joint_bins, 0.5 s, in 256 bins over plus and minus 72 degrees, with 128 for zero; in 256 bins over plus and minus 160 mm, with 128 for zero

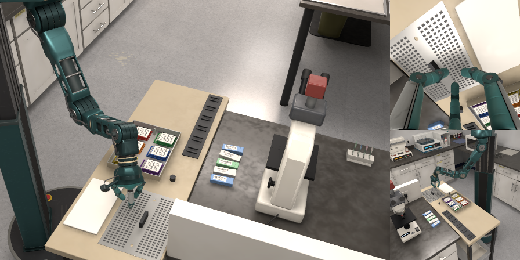R joints 61 29 85 -18 -78 -154, 299 -466 975, 0 0 -100, -2 100 0, 29, tips 0 -23 153, 20 11 153, -20 11 153. Torso joints 775. Base. Camera 220 -1412 2136, 21 72 -66, 97 -21 8

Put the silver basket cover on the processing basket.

124 145 91 123 145 139 55 128 128 128 128 128 128 128 128 128 128 128 128 128
